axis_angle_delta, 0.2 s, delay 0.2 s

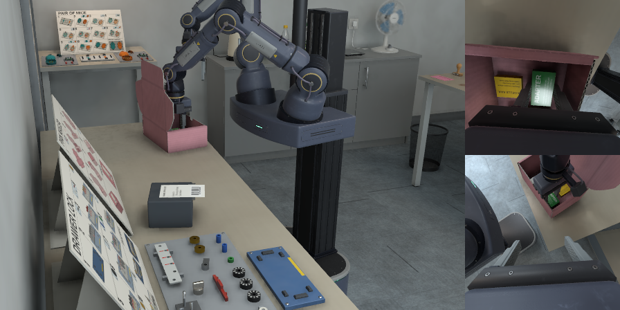R 277 -293 181, 23 40 -89, 87 -50 0, 90. L 411 -150 21, 0 0 -100, -100 2 0, 43. Base. Camera 1228 1613 659, -48 -80 -35, -86 51 1

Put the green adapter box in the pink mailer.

right position: 0.0 0.0 0.0; rotation: -0.97 0.24 0.01 0.1
left position: 0.0 0.0 -0.2; rotation: -0.70 -0.42 0.58 0.1; gripper: 5.8
base: 0.0 0.0 0.0
